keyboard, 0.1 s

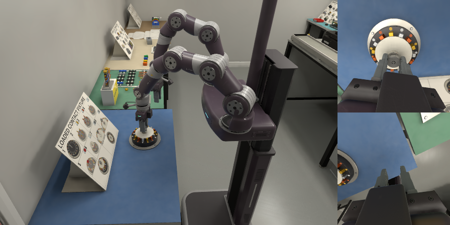R -67 756 1264, 1 100 0, 28 0 96, 33. L -132 793 1026, -1 100 0, -26 0 -96, 30. Base. Camera 877, 0 56 83, 100 0 0

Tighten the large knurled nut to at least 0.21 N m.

L> z15
